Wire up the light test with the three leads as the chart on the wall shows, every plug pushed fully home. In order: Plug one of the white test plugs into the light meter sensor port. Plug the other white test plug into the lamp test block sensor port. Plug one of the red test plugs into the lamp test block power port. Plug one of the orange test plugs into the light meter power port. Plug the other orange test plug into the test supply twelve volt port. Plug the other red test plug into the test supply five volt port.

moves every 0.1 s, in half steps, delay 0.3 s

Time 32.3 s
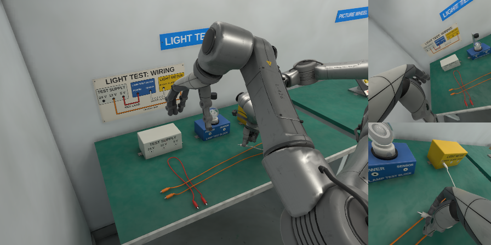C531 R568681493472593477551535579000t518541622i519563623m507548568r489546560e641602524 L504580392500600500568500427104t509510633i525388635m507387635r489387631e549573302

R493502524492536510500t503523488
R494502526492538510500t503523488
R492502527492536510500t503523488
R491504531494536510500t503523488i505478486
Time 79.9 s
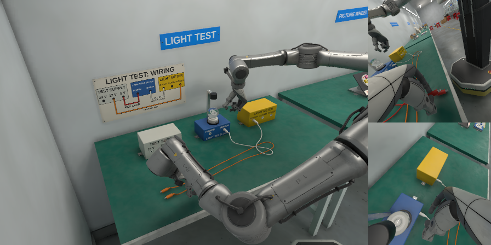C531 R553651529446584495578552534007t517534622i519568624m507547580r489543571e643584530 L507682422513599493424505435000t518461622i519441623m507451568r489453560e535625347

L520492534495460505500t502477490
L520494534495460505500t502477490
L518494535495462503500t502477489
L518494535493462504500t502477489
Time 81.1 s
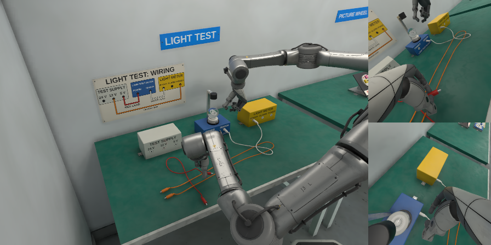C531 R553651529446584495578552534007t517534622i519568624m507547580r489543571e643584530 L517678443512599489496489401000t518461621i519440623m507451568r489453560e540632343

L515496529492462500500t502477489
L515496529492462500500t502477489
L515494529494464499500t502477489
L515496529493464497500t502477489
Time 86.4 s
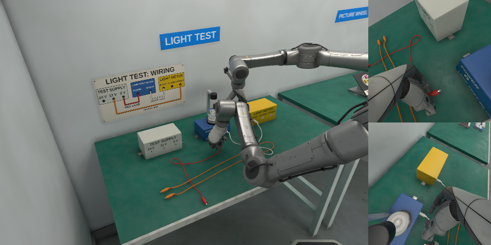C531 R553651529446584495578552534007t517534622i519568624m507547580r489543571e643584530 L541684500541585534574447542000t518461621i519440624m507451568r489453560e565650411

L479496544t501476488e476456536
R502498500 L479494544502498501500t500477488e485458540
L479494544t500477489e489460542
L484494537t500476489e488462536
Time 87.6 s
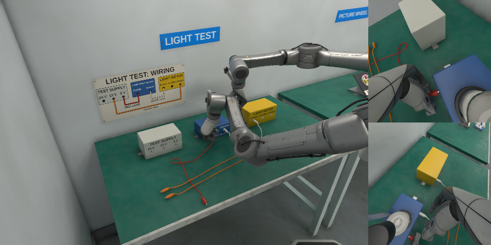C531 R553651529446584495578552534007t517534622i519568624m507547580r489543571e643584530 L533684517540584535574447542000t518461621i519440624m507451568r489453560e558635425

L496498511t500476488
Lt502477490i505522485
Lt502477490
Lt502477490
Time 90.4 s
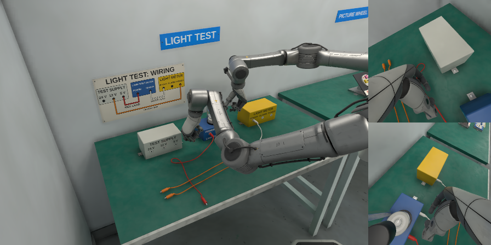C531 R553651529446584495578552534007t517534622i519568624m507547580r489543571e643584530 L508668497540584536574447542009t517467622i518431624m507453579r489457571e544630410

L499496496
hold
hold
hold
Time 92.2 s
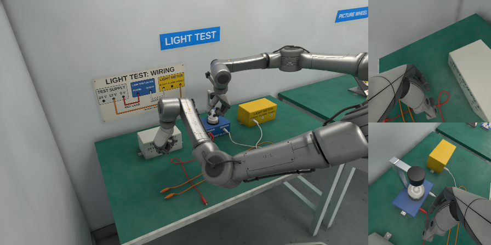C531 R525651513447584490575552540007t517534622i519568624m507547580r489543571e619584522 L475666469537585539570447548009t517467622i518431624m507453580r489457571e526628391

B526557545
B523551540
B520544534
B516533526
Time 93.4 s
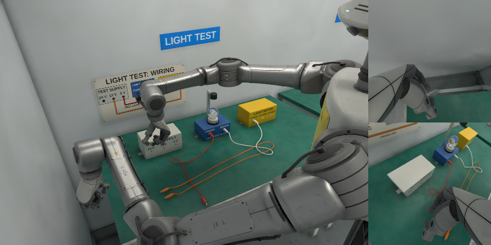C531 R460650458451584478564552556007t517534622i519568624m507547580r489543571e545584487 L422665404527584546557447563009t517467622i518431624m507453580r489457571e486629336

hold
hold
hold
hold
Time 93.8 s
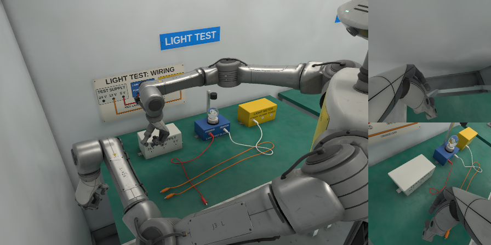C531 R459651457451584478564552556007t517534622i519568624m507547580r489543571e545584486 L421666403527584547557447563009t517467622i518431624m507453580r489457571e486628336

R514512489505486495500
R524524478508474492500
R529528473512468489500
R527526473512466489500
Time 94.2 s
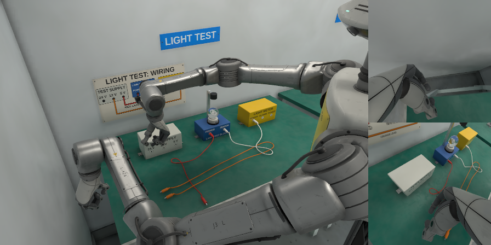C531 R460651457451584478564552557007t517534622i519568624m507547580r489543571e545584487 L421666404527584547557447563009t517467622i518431624m507453580r489457571e486629336

R523522474512466489500
R522522479512466491500
R520520481515468492500
R520518479515466492500
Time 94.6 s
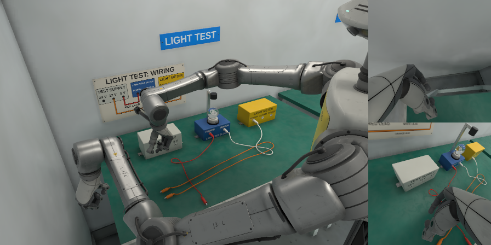C531 R465657452463590475552542574007t517534622i519568624m507547580r489543571e544585485 L421666404527584547557447563009t517467622i518431624m507453580r489457571e486629336

R520518479515466494500
R520518479515466494500
R520520481515468494500
R520520481516468496500
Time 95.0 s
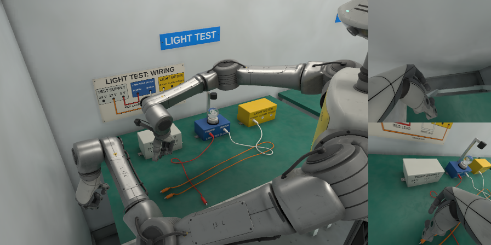C531 R469662447475594477534531589007t517534622i519568624m507547580r489543571e542585482 L421666404527584547557447563009t517467622i518431624m507453580r489457571e486628336

R520518479516466498500
R520518479516466498500
R520518479516468498500
R522520479515468501500
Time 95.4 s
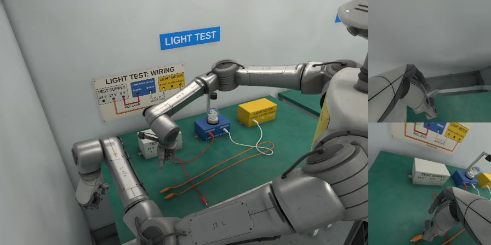C531 R473667444482597482512520597007t517534622i519568624m507547580r489543571e541584480 L421666404527584547557447563009t517467622i518431624m507453580r489457571e486628336

R522520479515468501500
R524522478515466503500
R525522476515466503500
R527524475515466505500
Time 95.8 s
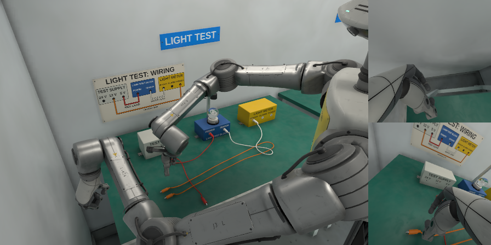C531 R477671439486598490489509599007t517534622i519568624m507547580r489543571e539583477 L421666404527584547557447563009t517467622i518431624m507453580r489457571e486628336

R527526475515468505500
R529528473515470505500
R531528472511476504500
R527524475507484504500
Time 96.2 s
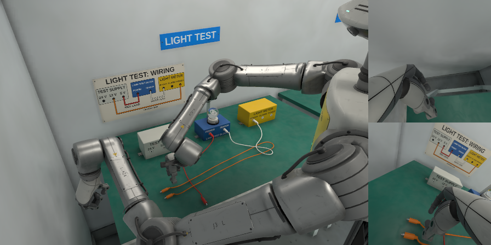C531 R481676435486599497465497594007t517534622i519568624m507547580r489543571e538583475 L421666404527584547557447563009t517467622i518431624m507453580r489457571e486628336

R519514485
hold
hold
hold
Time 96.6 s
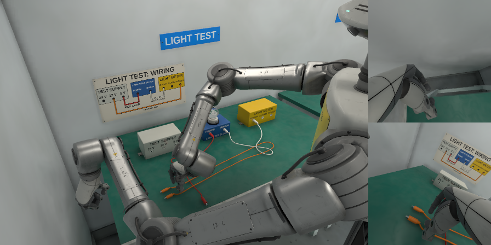C531 R486682429483598502451490587007t517534622i519568624m507547580r489543571e536585470 L421666404527584547557447563009t517467622i518431624m507453580r489457571e486628336

hold
R502498500
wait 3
R486512491
R471526482
R471538482
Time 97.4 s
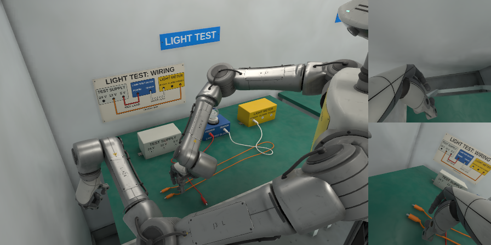C531 R487682429483598502451490587007t517534622i519568624m507547580r489543571e536586470 L421666404527584547557447563009t517467622i518431624m507453580r489457571e486628336

R479540488
R490534494
R500524498
R504512501
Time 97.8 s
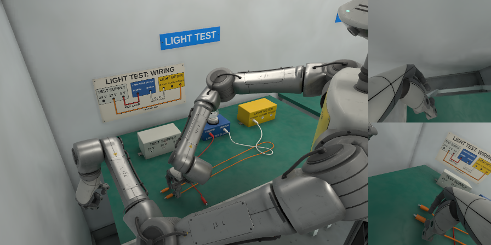C531 R482687426483599502451490587007t517534622i519568624m507547580r489543571e534590465 L421666404527584547557447563009t517467622i518431624m507453580r489457571e486628336

hold
R502502501t500499501
hold
Rt500500501i500498500
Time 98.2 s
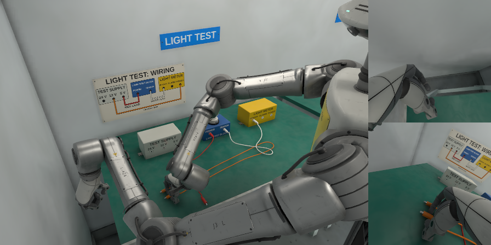C531 R480692425483598502451490587007t517534621i519568624m507547580r489543571e534594463 L421666404527584547557447563009t517467622i518431624m507453580r489457571e486628336

Rt500503501i500495500
Ri500495500
Rt500503501i500495500
Rt501504501i501494500
Ri501494500
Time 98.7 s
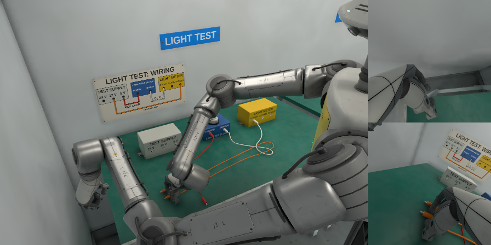C531 R480692425483599502451490587005t517535621i519566624m507547580r489543571e534594463 L421666404527584547557447563009t517467622i518431624m507453580r489457571e486628336

R501504504t500504499i501496498
Rt501513495i502488492m500500498r500500498
Rt502522490i504480486m500500496r500500497
Rt503525490i505479486r500500497
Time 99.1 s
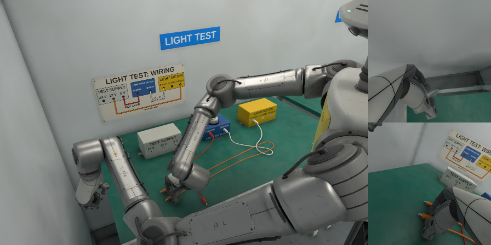C531 R480692425483599502451490587002t517536623i519561625m507547580r489543571e534594463 L421666404527584547557447563009t517467622i518431624m507453580r489457571e486628336

Rt502524491m500500497r500500497
Rt502523491m500500497r500500497
Rt502523491m500500497r500500497
Rt502523491m500500497r500501497
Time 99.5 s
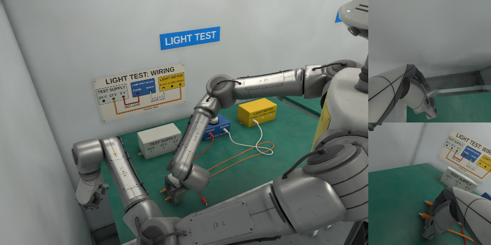C531 R480693425483599502451490587000t518537621i519559623m507547576r489543568e534594463 L421666404527584547557447563009t517467622i518431624m507453580r489457571e486628336

Rt502523491m500500497r500501497
Rt502523491m500500497r500501497
R503496503t502523491m500500497
R505474505500502500500t502523491m500501497r500501498e503490514
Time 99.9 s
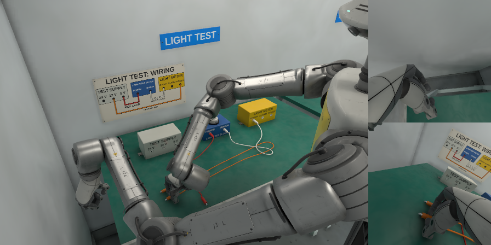C531 R480693425483599502451490587000t518538621i519559623m507547573r489544564e534594463 L421666404527584547557447563009t517467622i518431624m507453580r489457571e486628336

R512448509500504500500t502521492i504481489
R539438526498510499500t501515494i503486492m500501498r500501499
R568448544495516497500t501514495r500502499
R587464558493520496500t501517493i503484490
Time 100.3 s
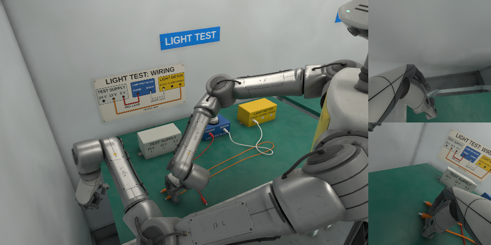C531 R481691426483599502452490587000t518538621i519559623m507548569r489545561e535593464 L421666404527584547557447563009t517467622i518431624m507453580r489457571e486628336

R595482564492522494500t502519492i504482489m500500501
R597492566490524494500t502522491i504480487
R597496566490526494500t502523490i503479486r500499500
R597496566491528496500t503523490
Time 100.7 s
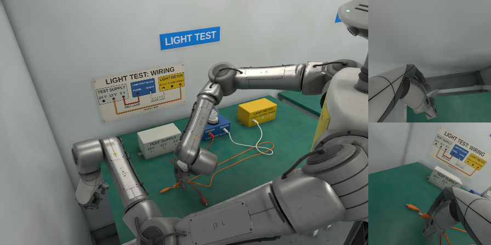C531 R490681432484599501459492591000t518538621i519560623m507549567r489547560e538586475 L421666404527584547557447563009t517467622i518431624m507453580r489457571e486628336

R599496565491530496500t502522490
R599496565489532496500t502522490i504479486
R600496567488532494500t502522490
R600498567488532494500t502522490
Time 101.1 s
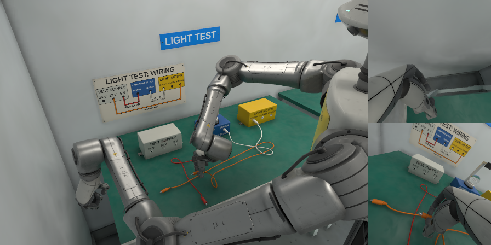C531 R512679446486599496477501597000t518538621i520560623m507549568r489547560e548584491 L421666404527584547557447563009t517467622i518431624m507453580r489457571e486628336

R599498565487532497500t502522490
R599498565487534499500t502522490
R599496565487534499500t502522490
R599496565488534501500t502522490
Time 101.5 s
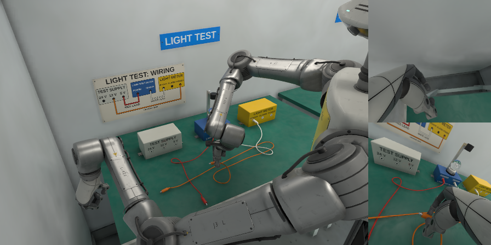C531 R531678460487599491499509600000t518538621i519559623m507549568r489546560e563584506 L421666404527584547557447563009t517467622i518431624m507453580r489457571e486628336

R599496565488534501500t502522490
R599496563488534501500t502517493i503483490m500500499
R599496563488534503500t501512496i502488494r499501499
R599496563489534505500t501509497i501491495
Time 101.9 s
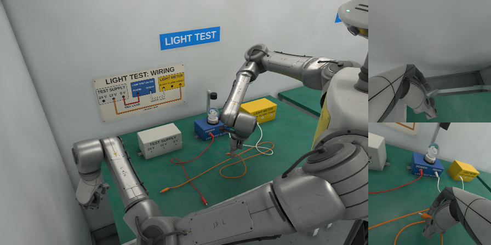C531 R552678473484598485523518596000t518538621i519559623m507549568r489546560e586581520 L421666404527584547557447563009t517467622i518431624m507453580r489457571e486628336

R599496563489534505500t501509497r500501500
R599494563489534505500t501510497r500500501
R598494561489532505500
R598496561489532507500
